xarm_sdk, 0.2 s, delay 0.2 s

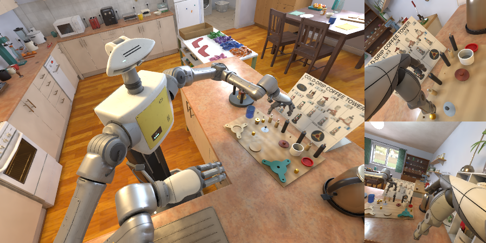R 410 -167 417, 18 61 -77, 74 43 52, 104, tips 9 -10 133, 25 112 135, 7 113 135, -11 113 131. L 623 478 177, -1 1 -100, -94 -35 1, 92, tips 10 3 133, 25 -105 136, 7 -106 135, -11 -43 71. Base. Camera 529 -396 927, -40 58 -71, 88 45 -13
right.set_servo_cartesian([410.4, -167.1, 416.6, 146.1, -21.8, 134.5])
right.set_gripper_position(850)
right.move_thumb(8.8, -10.0, 133.1)
right.move_index(24.9, 112.3, 134.9)
right.move_middle(6.5, 112.7, 135.3)
right.move_ring(-11.4, 113.1, 131.3)
left.set_servo_cartesian([623.1, 478.0, 176.5, 179.7, 1.0, -69.8])
left.set_gripper_position(755)
left.move_thumb(9.9, 3.0, 133.4)
left.move_index(25.4, -104.9, 135.7)
left.move_middle(7.1, -105.7, 135.3)
left.move_ring(-10.9, -43.3, 71.1)
base.move(0.0, 0.0, 0.0)

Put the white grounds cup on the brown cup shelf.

right.set_servo_cartesian([410.4, -167.3, 416.5, 146.0, -21.9, 134.6])
right.move_thumb(8.8, -9.9, 133.1)
right.move_index(24.9, 112.2, 134.9)
right.move_ring(-11.4, 113.0, 131.4)
left.set_servo_cartesian([694.5, 407.7, 166.1, 179.9, 0.3, -68.4])
left.set_gripper_position(756)
left.move_thumb(10.2, 3.0, 133.4)
left.move_index(26.2, -104.5, 135.6)
left.move_middle(7.1, -105.5, 135.3)
left.move_ring(-11.0, -43.0, 71.1)
